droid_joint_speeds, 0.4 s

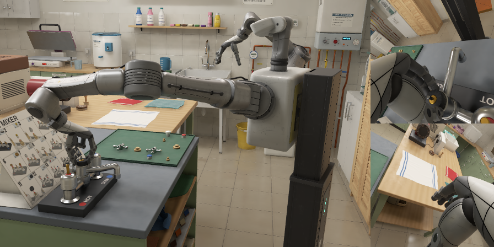R joints 27 98 16 111 -84 93 -150, 446 -399 1238, 0 0 -100, 100 0 0, 104, tips 9 -10 133, 25 112 135, 7 113 135, -11 113 131. L joints 87 86 -99 70 145 -94 -116, 527 570 997, 2 -1 -100, 35 93 0, 27, tips 15 -28 133, 25 -71 135, 6 -72 135, -11 -46 61. Torso joints 697. Base. Camera -351 1361 1464, 49 -82 -28, -86 -52 2

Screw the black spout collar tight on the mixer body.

[0.00, 0.00, 0.01, 0.01, 0.00, 0.00, 0.00, 0.00, 0.000, 0.000, 0.000, 0.000, 0.000, 0.000, 0.000, 0.000, 0.000, 0.000, 0.000, 0.000, 0.01, -0.17, 0.02, 0.01, -0.35, -0.38, -0.78, 0.85, 0.000, 0.081, 0.028, 0.005, -0.040, 0.012, 0.000, -0.043, 0.017, 0.000, 0.000, 0.000, 0.001, 0.000, 0.000, 0.000]
